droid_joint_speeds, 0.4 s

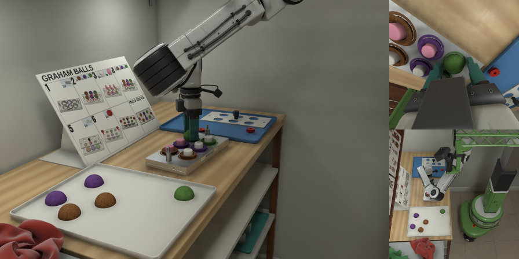R joints -57 61 113 120 -54 -87 -110, 611 -74 49, 0 0 -100, 64 -77 0, 62. Torso joints 542. Base. Camera 128 958 448, 39 -86 -32, -91 -41 -1

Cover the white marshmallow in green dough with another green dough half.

[-0.07, 0.10, -0.12, 0.20, -0.14, -0.14, -0.03, 0.39, 0.000, 0.000, 0.000, 0.000]
